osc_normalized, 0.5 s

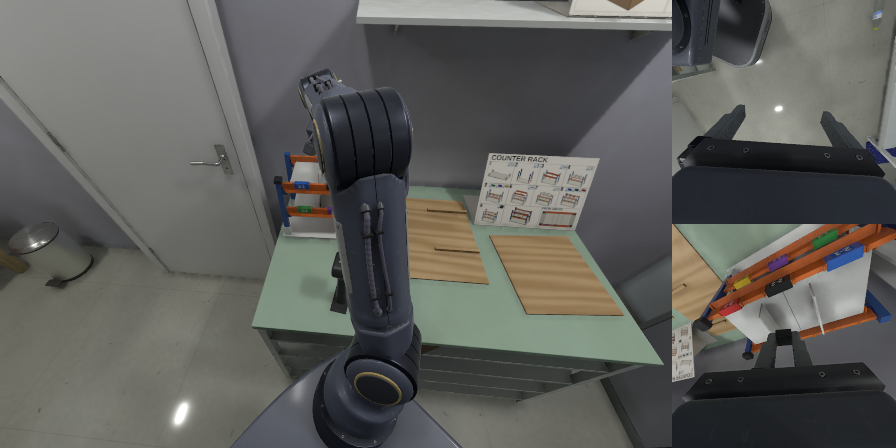R 473 -509 318, 14 -38 -92, 93 37 -1, 21. L 90 441 252, 0 0 -100, -34 94 0, 110. Base. Head -45 48. Camera 27 -56 743, 47 -47 -75, -71 -71 0

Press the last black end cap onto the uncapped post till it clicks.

[0.741, 0.131, -0.081, -0.003, 0.004, 0.319, 1.00, 0.003, 0.000, 0.000, 0.000, 0.000, 0.000, -1.00, 0.000, 0.000, 0.000, 0.000, 0.000]
